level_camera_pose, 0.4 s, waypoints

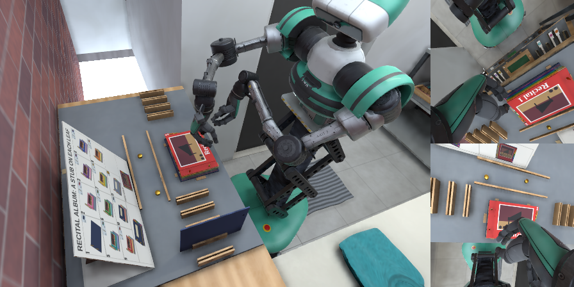R 65 708 644, 64 76 -9, -76 65 10, 10, tips 15 34 124, 24 60 126, 6 59 126, -10 40 66, -22 39 60. L 82 762 814, -82 47 -33, -42 -88 -22, 11, tips 15 -34 124, 23 -60 126, 6 -60 125, -10 -41 62, -22 -40 56. Base. Camera 868, 8 74 67, 99 -11 0
R516677411564576491424565510010t500500500i500500500m500500500r500500500l500500500 L520691453418547467458412478011t500500500i500500500m500500500r500500500l500500500 B500500500

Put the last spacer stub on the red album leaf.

R515675411564576492424565510010t500500499i500500499r500501499l500500499 L521688453418547467458412478012r500500503l501500503
